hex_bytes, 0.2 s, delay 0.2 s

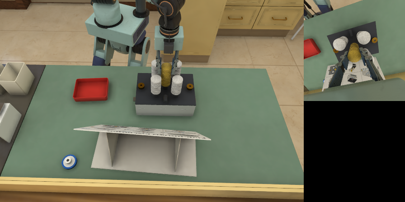R 55 635 580, 0 100 -1, 100 0 -3, 39. Camera 858, 0 83 56, 100 0 0

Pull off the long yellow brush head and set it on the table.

8077FF5FC800800800CCD
